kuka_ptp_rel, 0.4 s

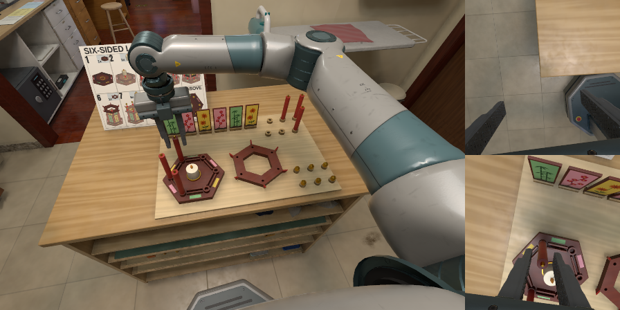R joints 90 11 -87 93 -91 93 -98, 581 43 125, 1 0 -100, 0 -100 0, 36. L joints -9 113 14 127 111 -80 40, 409 443 228, 0 0 -100, 0 -100 0, 128. Torso joints 656. Base. Head -14 50. Camera 129 -16 576, 62 -16 -77, -25 -97 0

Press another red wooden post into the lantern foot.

R: PTP_REL {A1 4.41, A2 4.03, A3 3.30, A4 1.56, A5 4.75, A6 4.01, A7 -1.94}
L: PTP_REL {A1 -0.09, A2 0.12, A3 0.09, A4 0.01, A5 0.06, A6 0.06, A7 0.06}
